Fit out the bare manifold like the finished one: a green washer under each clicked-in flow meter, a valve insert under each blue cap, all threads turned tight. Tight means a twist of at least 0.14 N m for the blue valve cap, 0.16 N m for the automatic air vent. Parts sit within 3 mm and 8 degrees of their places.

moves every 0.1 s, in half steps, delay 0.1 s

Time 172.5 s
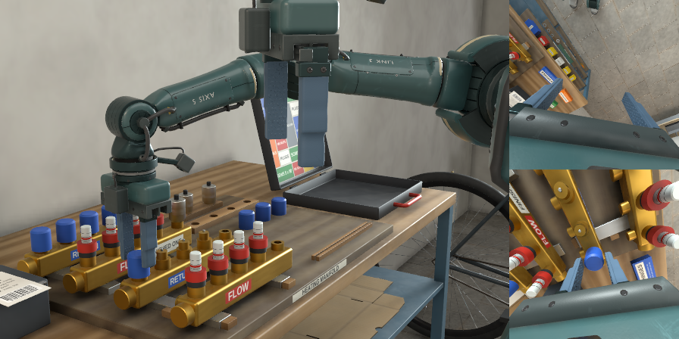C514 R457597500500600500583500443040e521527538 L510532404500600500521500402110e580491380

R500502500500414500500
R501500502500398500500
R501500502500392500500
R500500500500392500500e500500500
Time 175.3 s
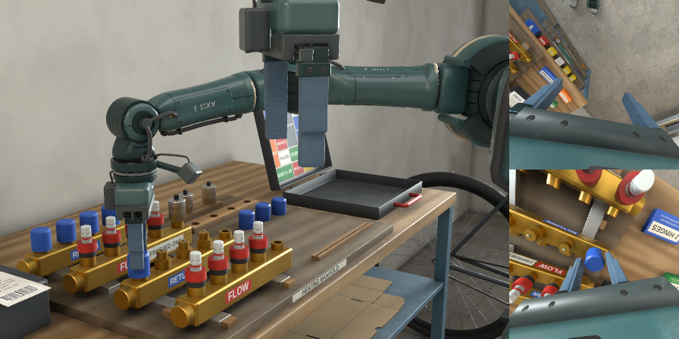C514 R457597500500600500525500403040e520534541 L510532404500600500521500402110e580491380

R500500500500468500500
R500500500500492500500
R500500500500526500500
R500500500500558500500
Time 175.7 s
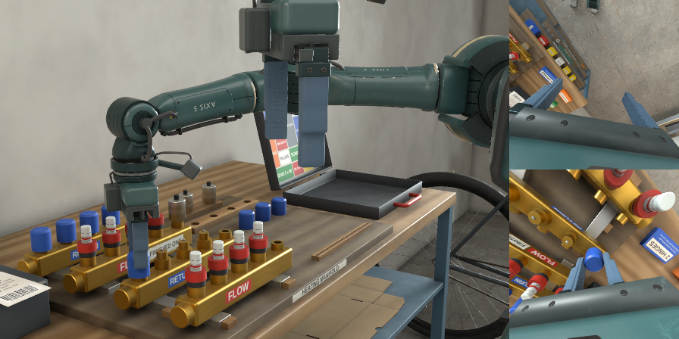C514 R457597500500600500526500403033e520534541 L510532404500600500521500402110e580491380

R500500500500584500492e501488497
R500500500500602500500
R500500500500610500500
R500500500500612500500
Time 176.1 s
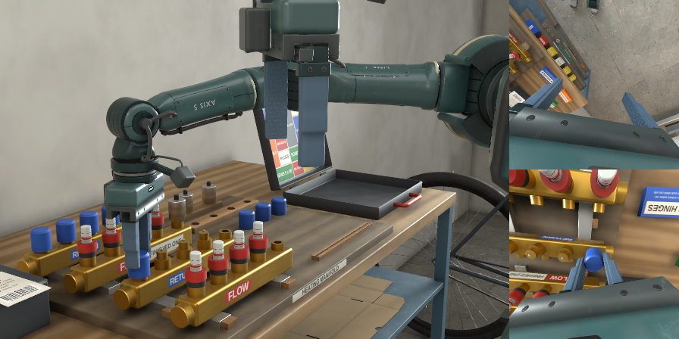C514 R457597500500600500456500410032e520532541 L510532404500600500521500402110e580491380

R500500500500610500500
R500500500499610498500
R501500502500610500500
R501500502500608500500
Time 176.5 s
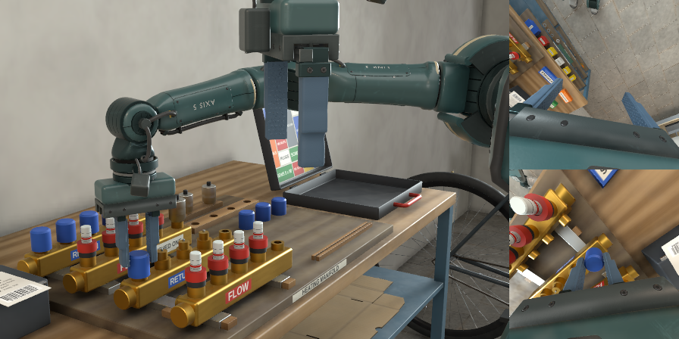C514 R457597500500600500402500482032e520532541 L510532404500600500521500402110e580491380

R501500502500610500500
R500500500500610500500
R500500500500610500500
R500500500500610500500
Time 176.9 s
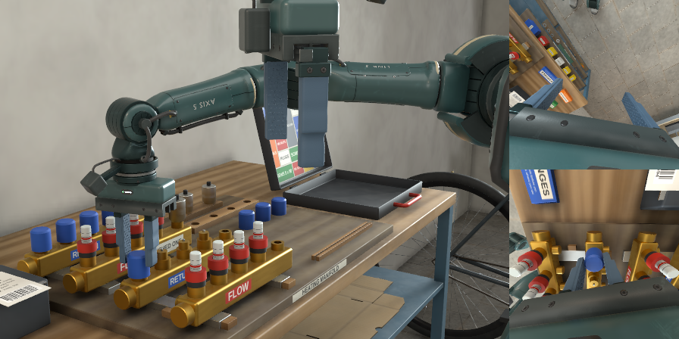C514 R457597500500600500420500560032e520531540 L510532404500600500521500402110e580491380

R501500502500608500500
R501500502500610500500e502488499
R501500502500610500500
R500500500500610500500
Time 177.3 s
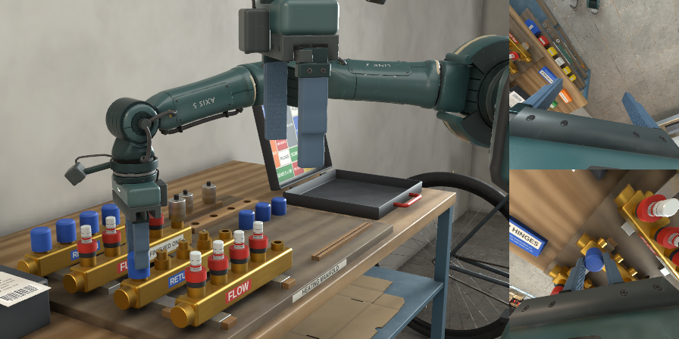C514 R457597500500600500490500599032e520530540 L510532403500600500521500402110e580491380

R500500500500610500500
R500500500500612500500
R500500500500608500500
R500500500500610500500
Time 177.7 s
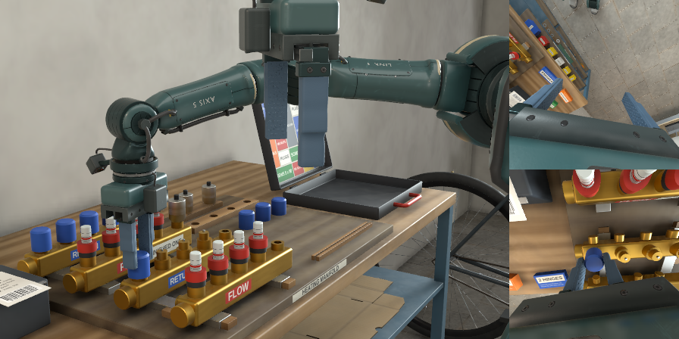C514 R457597500500600500559500581032e520529539 L510532404500600500521500402110e580491380

R500500500500610500500
R500500500500610500500
R500500500500610500500
R500500500500608500500
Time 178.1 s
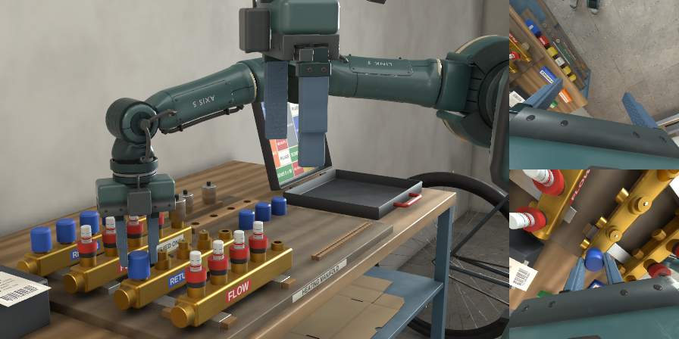C514 R457597500500600500599500511032e520528539 L510532404500600500521500402110e580491380

R500500500500610500500
R500500500500606500500e501490495
R500500500500582500500
R500500500500556500500
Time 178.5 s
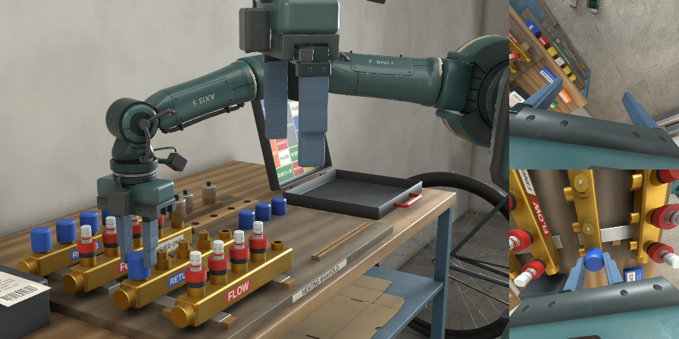C514 R457598500500600500581500441032e521527538 L510532404500600500521500402110e580491380

R500500500500530500500
hold
hold
hold
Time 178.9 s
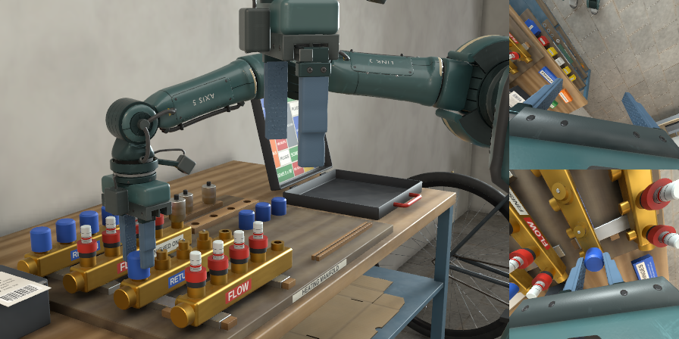C514 R457598500500600500572500431032e521526538 L510532404500600500521500402110e580491380

hold
hold
R500502500
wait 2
R500502500500498500510
R500502500500492500508
R500500500500470500500
R500500500500444500500
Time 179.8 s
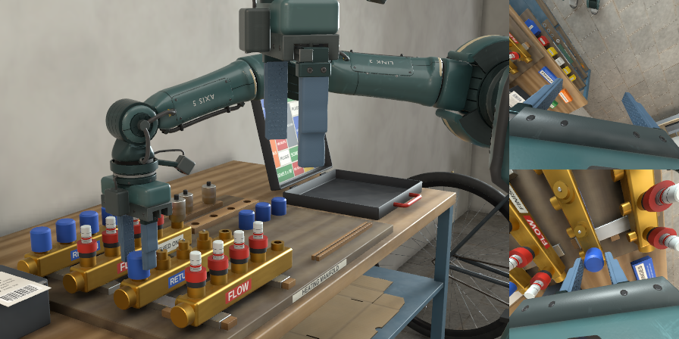C514 R457598500500600500579500439040e521527538 L510532404500600500521500402110e580491380

R500500500500420500500
R498500501500406500500
R500500500500402500500
R500500500500400500500
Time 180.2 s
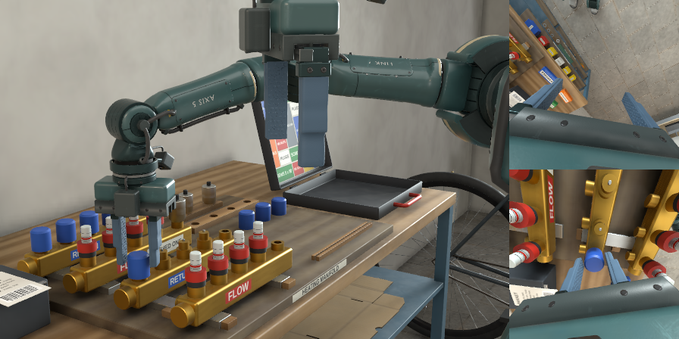C514 R457598500500600500600500501040e520528538 L510532404500600500521500402110e580491380

R500500500500400500500
R500500500500400500500
R500500500500400500500
R500500500500398500500
